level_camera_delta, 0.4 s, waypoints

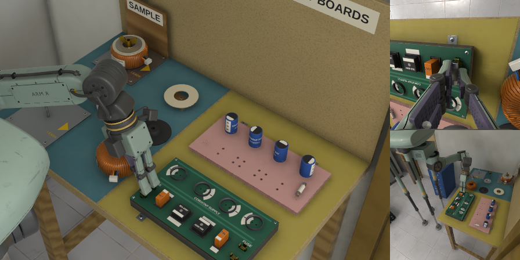R -104 951 780, 27 94 -21, -73 34 60, 9. Base. Camera 1008, 0 71 70, 100 0 0

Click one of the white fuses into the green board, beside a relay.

R500513500500500500491 B500500500
